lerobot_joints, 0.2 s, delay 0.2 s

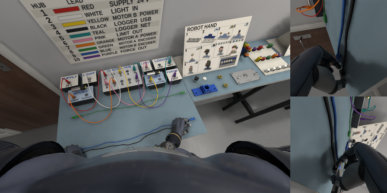R joints -17 27 -58 117 -63 -97 33, 261 -225 13, 13 -81 -57, 99 15 1, 14, tips 14 26 124, 15 67 125, 6 44 74, -10 41 66, -21 39 59. L joints -43 44 -41 123 -54 -105 62, 107 387 13, -25 78 -57, -95 -31 0, 13, tips 15 -27 124, 15 -67 125, 7 -43 74, -10 -40 66, -21 -39 60. Torso joints 775. Base. Head 0 63. Camera 113 -1 667, 45 0 -89, 0 -100 0
{"right_j1.pos": -17.5, "right_j2.pos": 27.4, "right_j3.pos": -57.7, "right_j4.pos": 116.7, "right_j5.pos": -63.0, "right_j6.pos": -96.7, "right_j7.pos": 32.8, "right_grip.pos": 14, "right_thumb_x.pos": 14.5, "right_thumb_y.pos": 26.5, "right_thumb_z.pos": 124.3, "right_index_x.pos": 14.9, "right_index_y.pos": 66.9, "right_index_z.pos": 125.4, "right_middle_x.pos": 6.3, "right_middle_y.pos": 43.8, "right_middle_z.pos": 73.7, "right_ring_x.pos": -9.6, "right_ring_y.pos": 40.6, "right_ring_z.pos": 66.3, "right_little_x.pos": -20.9, "right_little_y.pos": 38.9, "right_little_z.pos": 59.3, "left_j1.pos": -42.6, "left_j2.pos": 44.4, "left_j3.pos": -41.4, "left_j4.pos": 123.2, "left_j5.pos": -53.6, "left_j6.pos": -105.3, "left_j7.pos": 61.9, "left_grip.pos": 14, "left_thumb_x.pos": 14.8, "left_thumb_y.pos": -26.7, "left_thumb_z.pos": 124.1, "left_index_x.pos": 14.9, "left_index_y.pos": -66.9, "left_index_z.pos": 125.0, "left_middle_x.pos": 6.6, "left_middle_y.pos": -43.1, "left_middle_z.pos": 73.8, "left_ring_x.pos": -9.7, "left_ring_y.pos": -40.1, "left_ring_z.pos": 66.0, "left_little_x.pos": -21.3, "left_little_y.pos": -39.0, "left_little_z.pos": 59.6, "t1.pos": 775.5, "forward.pos": 0.0, "left.pos": 0.0, "turn_left.pos": 0.0, "pan.pos": 0.0, "tilt.pos": 63.1}

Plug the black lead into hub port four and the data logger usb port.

{"right_j1.pos": -17.5, "right_j2.pos": 27.4, "right_j3.pos": -57.6, "right_j4.pos": 116.2, "right_j5.pos": -62.8, "right_j6.pos": -96.4, "right_j7.pos": 33.2, "right_grip.pos": 14, "right_thumb_x.pos": 14.4, "right_thumb_y.pos": 25.9, "right_thumb_z.pos": 124.0, "right_index_x.pos": 14.7, "right_index_y.pos": 67.0, "right_index_z.pos": 125.1, "right_middle_x.pos": 6.1, "right_middle_y.pos": 44.2, "right_middle_z.pos": 73.3, "right_ring_x.pos": -9.7, "right_ring_y.pos": 40.6, "right_ring_z.pos": 65.9, "right_little_x.pos": -21.1, "right_little_y.pos": 39.1, "right_little_z.pos": 58.8, "left_j1.pos": -43.0, "left_j2.pos": 45.0, "left_j3.pos": -41.0, "left_j4.pos": 122.6, "left_j5.pos": -53.0, "left_j6.pos": -104.5, "left_j7.pos": 62.9, "left_grip.pos": 14, "left_thumb_x.pos": 15.1, "left_thumb_y.pos": -26.4, "left_thumb_z.pos": 124.5, "left_index_x.pos": 14.7, "left_index_y.pos": -67.1, "left_index_z.pos": 125.0, "left_middle_x.pos": 6.5, "left_middle_y.pos": -43.3, "left_middle_z.pos": 73.4, "left_ring_x.pos": -9.8, "left_ring_y.pos": -40.1, "left_ring_z.pos": 66.3, "left_little_x.pos": -20.7, "left_little_y.pos": -39.5, "left_little_z.pos": 59.8, "t1.pos": 775.9, "forward.pos": 0.1, "left.pos": 0.0, "turn_left.pos": 0.0, "pan.pos": 0.0, "tilt.pos": 63.1}
